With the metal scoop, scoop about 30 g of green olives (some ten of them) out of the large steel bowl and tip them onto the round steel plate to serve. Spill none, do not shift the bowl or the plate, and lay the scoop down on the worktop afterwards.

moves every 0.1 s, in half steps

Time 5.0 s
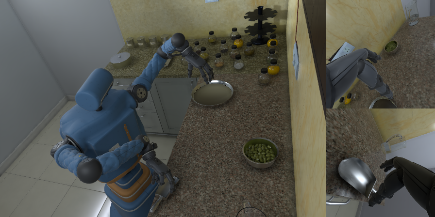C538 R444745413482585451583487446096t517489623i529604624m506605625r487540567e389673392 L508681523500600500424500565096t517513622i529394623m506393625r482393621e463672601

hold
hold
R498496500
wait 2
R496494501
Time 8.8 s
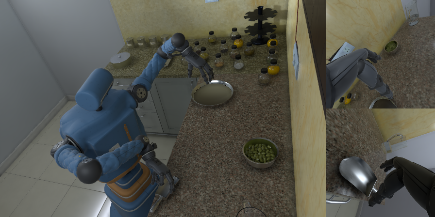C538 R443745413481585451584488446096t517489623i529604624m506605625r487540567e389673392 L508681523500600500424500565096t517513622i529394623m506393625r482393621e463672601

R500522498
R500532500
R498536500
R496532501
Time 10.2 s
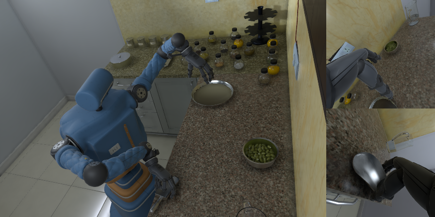C538 R444756413481585451584488447074t517502624i528591625m506595625r487540567e392680393 L508681523500600500424500565096t517513622i529394623m506393625r482393621e463672601

Rt500511500i499489500m500488500
Rt500499500i500502500m500488500
Rt500505500i500499500m500499500
Rt501516500i500495500m500497500r500500498
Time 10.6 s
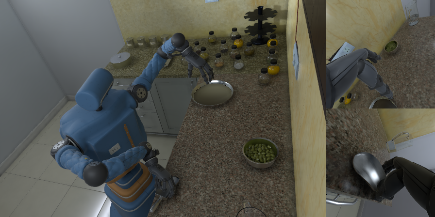C538 R444756413481585450584488447067t517503624i527587625m506587625r487540567e392680393 L508681523500600500424500565096t517513622i529394623m506393625r482393621e463672601

Rt501527498i499489500m500493499r500500497
Rt501526497i499489499m500489498r500500497
Rt501525497i499488499m500488498r500500497
Rr500500497
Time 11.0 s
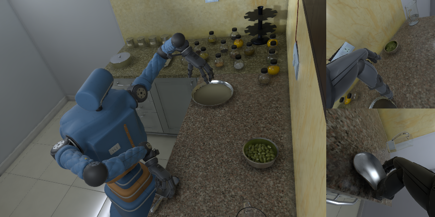C538 R444756413481585451584488447062t516508623i527585624m506588625r487540563e392680393 L508681523500600500424500565096t517513622i529394623m506393625r482393621e463672601

Rm500488498r500500497
Ri499489500r500500497
hold
R498490500t502525497r500501497
R498476500
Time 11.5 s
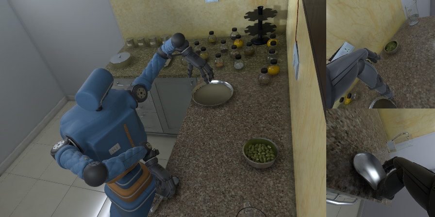C538 R444755413481585451584488447062t516508623i527585624m506588625r487541559e392679393 L508681523500600500424500565096t517513622i529394623m506393625r482393621e463672601

R501462504500494498500
R509458512499482496500r500501499
R517464521499472496500
R520478524501466496500
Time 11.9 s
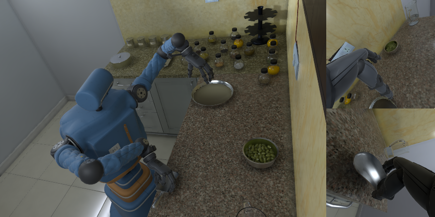C538 R446748415489585448589486458062t516508623i527585624m506588625r487542557e390674392 L508681523500600500424500565096t517513622i529394623m506393625r482393621e463672601

R521488524501464494500
R521492524501464494500
R524492526501464494500
R524492526501462496500t503524498r500501500
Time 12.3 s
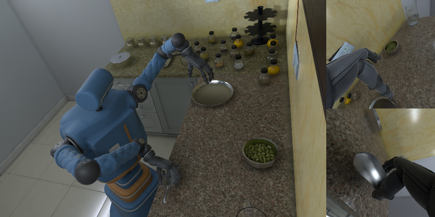C538 R452746421507585448597482484062t516508623i527585624m506588625r487542557e387672391 L508681523500600500424500565096t517513622i529394623m506393625r482393621e464672601

R524492526499462496500
R524494526499464496500
R524494528502464498500
R524494528502464498500
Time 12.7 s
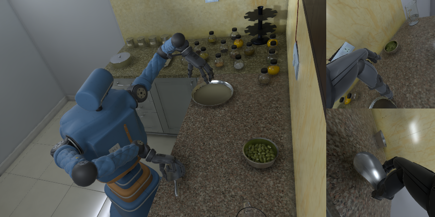C538 R458746426521585451598480508062t517508624i527585624m506588624r486543557e385672389 L508681523500600500424500565096t517513622i529394623m506393625r482393621e464672601

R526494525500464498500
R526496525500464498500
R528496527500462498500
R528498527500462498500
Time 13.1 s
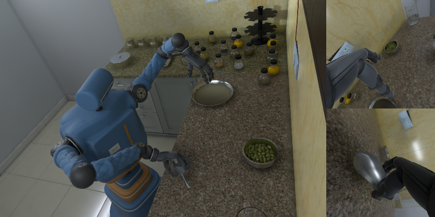C538 R465745432534584459592480535062t517508624i527585624m506588624r486543557e384673387 L508681523500600500424500565096t517513622i529394623m506393625r482393621e463672601

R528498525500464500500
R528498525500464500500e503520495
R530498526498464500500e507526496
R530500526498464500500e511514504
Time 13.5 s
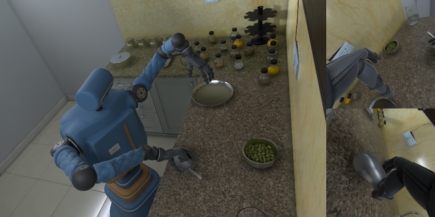C538 R473746439545584470576481562062t517508624i527585624m506588624r486543557e384676387 L508681523500600500424500565096t517513622i529394623m506393625r482393621e464672601

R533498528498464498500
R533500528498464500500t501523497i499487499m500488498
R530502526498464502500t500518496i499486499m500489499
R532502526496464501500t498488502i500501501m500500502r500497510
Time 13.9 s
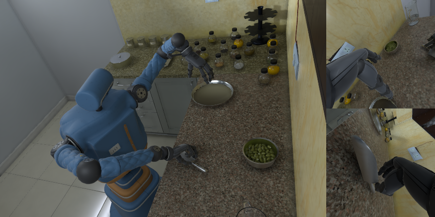C538 R481746445551584482557483581022t518533621i526571624m506573622r486543557e390672393 L508681523500600500424500565096t517513622i529394623m506393625r482393621e463672601

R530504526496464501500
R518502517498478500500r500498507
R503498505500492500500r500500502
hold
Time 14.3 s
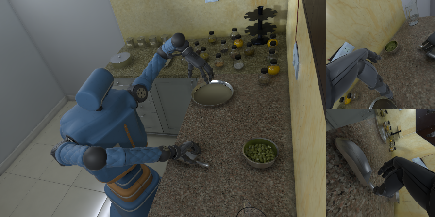C538 R486747449553584490542485589041t517518624i526575625m506576625r487540566e395668402 L508681523500600500424500565096t517513622i529394623m506393625r482393621e463672601

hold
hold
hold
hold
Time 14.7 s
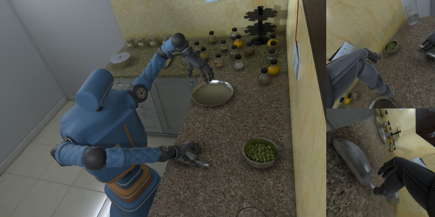C538 R486747449553584490542484589041t517518624i526575625m506576625r487540566e395668402 L508681523500600500424500565096t517513622i529394623m506393625r482393621e463672601

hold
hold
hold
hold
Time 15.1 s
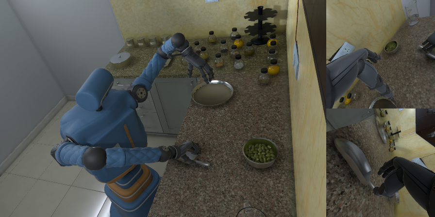C538 R486747449553584490542484589041t517518624i526575625m506576625r487540566e395668402 L508681523500600500424500565096t517513622i529394623m506393625r482393621e463672601

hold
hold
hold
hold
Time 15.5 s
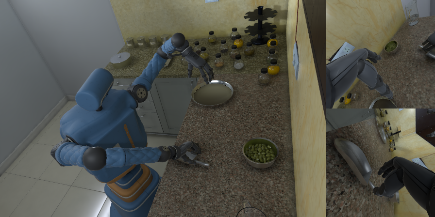C538 R486747449553584490542484589041t517518624i526575625m506576625r487540566e395668402 L508681523500600500424500565096t517513622i529394623m506393625r482393621e463672601

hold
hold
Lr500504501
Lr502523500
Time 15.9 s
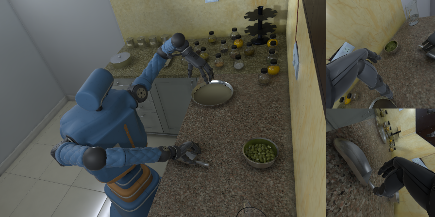C538 R486747449553584490542484589041t517518624i526575625m506576625r487540566e395668402 L508681523500600500424500565096t517513622i529394623m506393625r482394621e463672601

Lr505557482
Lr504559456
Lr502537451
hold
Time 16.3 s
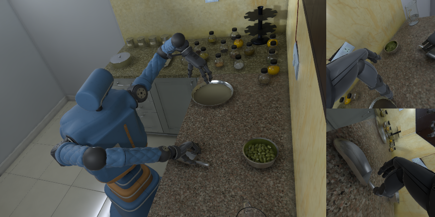C538 R486747449553584490542484589041t517518624i526575625m506576625r487540566e395668402 L508681523500600500424500565096t517513622i529394623m506393625r487459582e463672601

Lr500502489
Lr500500494
R498494498t500497500i500503500m500503500 L494498499t500499500
R495486497t500491500i501509500m500508500 L489498494498504498500t500494502i500503501m500503501
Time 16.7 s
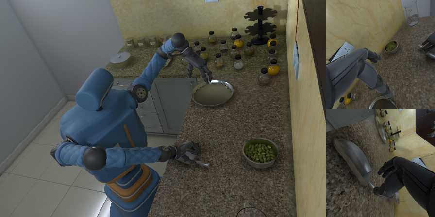C538 R486747449553584490542484589043t517517624i526576625m506577625r487540566e395667402 L508681523500600500424500565096t517513622i529394623m506393625r487460568e463672601

R493474495t500486500i501514500m500513500 L483500489496510499500t500498501i500501501m500501500
R491458494t500484500i502516500m500516500 L473504481492518500500m500501500
R487448486500502500500t500483500i501516500m500517500 L464508475490524500500
R478452474500508500500t500485499i501514499m500515500 L456512468486528501500
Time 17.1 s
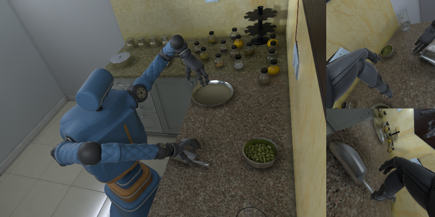C538 R485739447553584489543484589080t516499624i528595625m506595625r487540566e391660403 L503682519500600494433504574096t517510623i529397624m506395625r487460567e466678601

R470462464502514498500 L454514465484532501500
R464474455502518498500 L453516463486534501500
R461482451502518500500 L453520463486534503500
R461484451502520498500 L455524463485532505500
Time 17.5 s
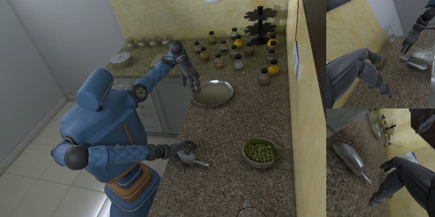C538 R478733438552584484553483583096t517490623i529604624m506604625r487540566e382657395 L493686510496599484453513588096t517511623i529397624m506395625r487460567e471690599

R461486453502520498500 L459528462485532505500
R461488451502520500500 L459534460487534505500
R463484451502520498500 L461538459487534507500
R463484451502520498500 L464542457490534508500
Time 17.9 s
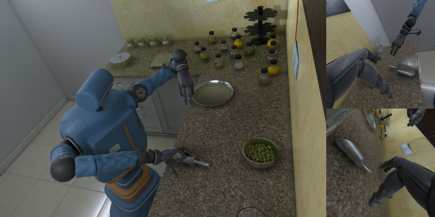C538 R470731427551583477565481574096t517490623i529604624m506604625r487540566e371658386 L485694501487596476476521595096t517511623i529397624m506395625r487460567e475700595

R463486453502518498500 L468544456491532506500e497486505
R467488462500516498500 L474540463493528506500e478430521
R473490469500514500500 L481538467493522508500e471392518
R476490472500512500500 L485536468495518505500
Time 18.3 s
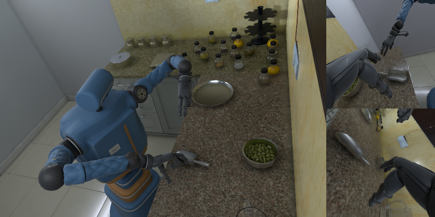C538 R463728418549583471573480565096t517490623i529604624m506604625r487540566e362659380 L479704492476594475496525597096t517511623i529397624m506395625r487460567e472688598

R477492470502512498500 L487538466497520505500
R477492468502512498500 L488542462497522507500
R475490469500512500500 L487544460499522506500
R473488469500514500500 L489546459501522506500
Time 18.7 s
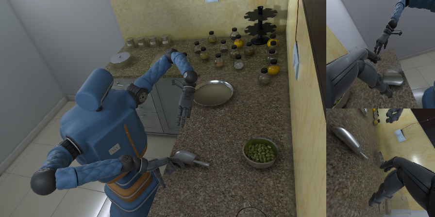C538 R458727411546582467579479558096t517490623i529604624m506604625r487540566e355660378 L476713484468592478510527596096t517511623i529397624m506395625r487460567e475675591

R473488467500514498500e465516481 L492552455501524506500
R472488463500514498500 L493556450503524505500
R469490460502516498500 L497562446506526507500
R469486460502518498500 L498564443509530506500e553512386
